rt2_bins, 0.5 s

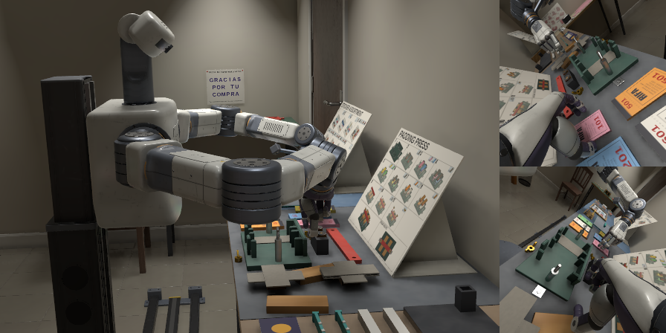R 425 -121 883, -2 1 -100, 0 100 1, 33, tips 15 14 110, 15 80 111, 6 43 74, -10 40 66, -22 39 59. L 479 193 836, 0 0 -100, 5 100 0, 58, tips 15 -10 124, 24 -83 125, 6 -84 125, -10 -40 66, -21 -39 59. Base. Camera 212 -1449 1328, 6 98 -21, 100 -7 -3

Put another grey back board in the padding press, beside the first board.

0 162 66 108 128 125 129 167 128 128 128 128 128 128 128 128 128 128 128 128 128 128 128 128 128 128 128 128 128 101 128 128 128 128 128 128 128 128 128 128 128 128 128 128 128 128 128 128
